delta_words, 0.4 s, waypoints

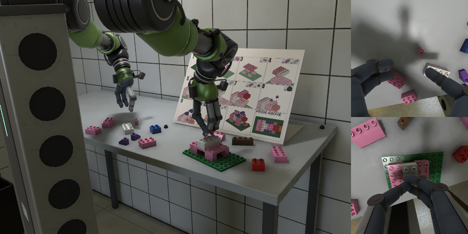R 72 321 851, 6 99 -8, 62 -10 -78, 0, tips 0 -5 143, 12 3 146, -12 3 146. L -200 335 1164, 0 100 0, 50 0 -87, 53, tips 0 36 133, 12 -35 134, -12 -34 134. Base. Camera 1138, -2 31 95, 100 6 0

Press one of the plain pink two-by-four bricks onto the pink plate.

R right 25 up 11 near 6 ccw 13 open 81t500451504i500555502m500553502 L right 0 close 1t500500500i500501500m500500500 B500500500
